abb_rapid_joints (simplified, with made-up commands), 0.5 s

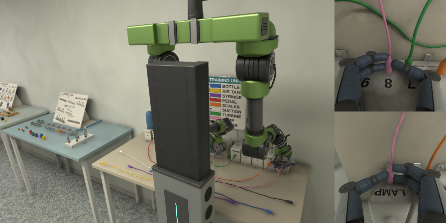R joints -4 5 80 -40 -81 -92, 502 -261 45, 0 0 -100, -20 98 0, 5, tips 0 -11 128, 12 11 131, -12 11 131. L joints -21 7 77 -37 -100 -67, 467 144 42, 0 1 -100, -5 100 1, 6, tips 0 10 127, 12 -12 131, -12 -15 130. Torso joints 828. Base. Camera -800 -515 866, 72 60 -33, 62 -78 -8
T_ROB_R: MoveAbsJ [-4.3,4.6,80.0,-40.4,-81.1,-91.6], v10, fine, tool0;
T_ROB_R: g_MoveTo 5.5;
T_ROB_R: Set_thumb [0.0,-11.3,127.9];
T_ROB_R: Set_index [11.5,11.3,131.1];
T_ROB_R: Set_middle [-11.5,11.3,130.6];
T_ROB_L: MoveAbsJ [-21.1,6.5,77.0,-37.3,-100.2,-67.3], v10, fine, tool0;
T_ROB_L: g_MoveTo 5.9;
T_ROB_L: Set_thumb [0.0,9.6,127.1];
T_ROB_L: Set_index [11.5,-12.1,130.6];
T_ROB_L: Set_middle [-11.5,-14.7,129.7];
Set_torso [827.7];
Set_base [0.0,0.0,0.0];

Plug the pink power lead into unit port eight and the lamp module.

T_ROB_R: MoveAbsJ [-4.1,2.2,85.1,-40.1,-83.9,-92.6], v50, fine, tool0;
T_ROB_R: g_MoveTo 20.3;
T_ROB_R: Set_thumb [0.0,-19.8,129.5];
T_ROB_R: Set_index [11.5,19.0,130.4];
T_ROB_R: Set_middle [-11.5,18.9,131.0];
T_ROB_L: MoveAbsJ [-21.5,4.2,82.2,-37.0,-103.3,-67.6], v50, fine, tool0;
T_ROB_L: g_MoveTo 20.1;
T_ROB_L: Set_thumb [0.0,19.9,129.5];
T_ROB_L: Set_index [11.5,-18.8,130.6];
T_ROB_L: Set_middle [-11.5,-18.7,130.9];
Set_base [-0.2,0.1,0.0];
